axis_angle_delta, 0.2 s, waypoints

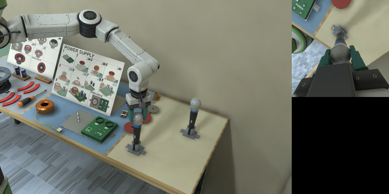R 239 -570 1036, 0 0 -100, 37 -93 0, 50. Base. Camera -704 -569 1808, 82 -3 -57, 0 -100 5

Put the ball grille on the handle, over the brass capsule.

position: 0.0 0.0 -0.2; rotation: 0.00 0.00 -1.00 27.0; gripper: 4.0
base: 0.0 0.0 0.0
